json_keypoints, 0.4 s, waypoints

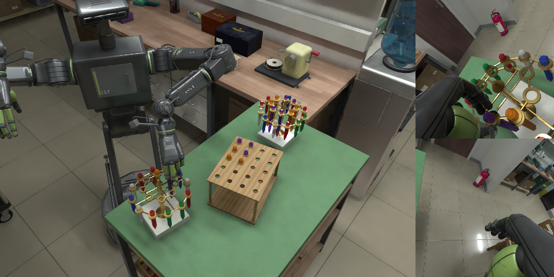R 397 -299 414, -1 1 -100, 100 0 -1, 96, tips 15 -12 123, 21 106 124, 4 106 125, -13 107 122, -28 104 102. L 533 140 203, 0 0 -100, -100 -2 0, 23, tips 15 -28 125, 23 -66 126, 6 -66 125, -10 -40 66, -21 -39 60. Base. Camera 1297 84 1067, -71 18 -68, 25 97 0
{"right": {"points": [398.3, -299.5, 533.8, 339.3, -298.8, 414.2, 455.3, -299.0, 413.3], "thumb": [15.0, -12.0, 123.1], "index": [21.1, 105.7, 124.2], "middle": [3.9, 106.3, 125.3], "ring": [-12.5, 106.7, 121.6], "little": [-28.2, 104.4, 102.2]}, "left": {"points": [532.5, 140.4, 323.0, 511.7, 139.8, 202.9, 554.5, 140.5, 203.1], "thumb": [14.6, -28.0, 124.8], "index": [23.4, -66.0, 125.6], "middle": [5.8, -65.7, 125.1], "ring": [-9.8, -40.4, 66.1], "little": [-21.4, -38.7, 59.6]}, "base": [0.0, 0.0, 0.000]}

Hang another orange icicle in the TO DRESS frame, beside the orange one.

{"right": {"points": [398.2, -299.3, 533.8, 339.3, -298.7, 414.3, 455.3, -298.9, 413.4]}, "left": {"points": [530.1, 150.2, 351.7, 509.2, 149.5, 231.6, 551.9, 150.6, 231.8], "thumb": [14.7, -28.1, 124.8], "index": [23.6, -66.4, 125.6], "middle": [5.8, -65.8, 125.0], "ring": [-9.8, -40.3, 65.3], "little": [-21.2, -38.8, 59.9]}, "base": [0.1, 0.0, 0.000]}
